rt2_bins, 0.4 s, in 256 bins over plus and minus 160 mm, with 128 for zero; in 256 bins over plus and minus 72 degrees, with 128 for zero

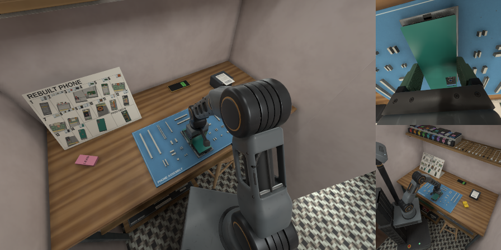R 428 204 53, 0 0 -100, -65 76 0, 74. Base. Head 10 53. Camera 13 179 696, 60 10 -80, 17 -99 0

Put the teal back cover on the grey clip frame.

0 129 128 122 127 127 129 66 128 128 128 128 128
